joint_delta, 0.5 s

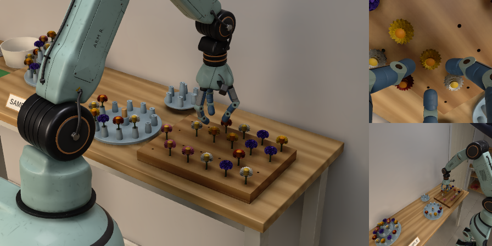R joints 10 18 110 2 44 -119, 433 -78 958, 0 0 -100, -30 95 0, 40, tips 0 -28 147, 24 14 147, -24 14 147. Torso joints 268. Base. Camera -748 -852 1713, 70 52 -48, 59 -81 -1

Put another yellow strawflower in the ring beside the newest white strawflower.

R501522511501466498501t500500500i500501500m500499500 B500500500
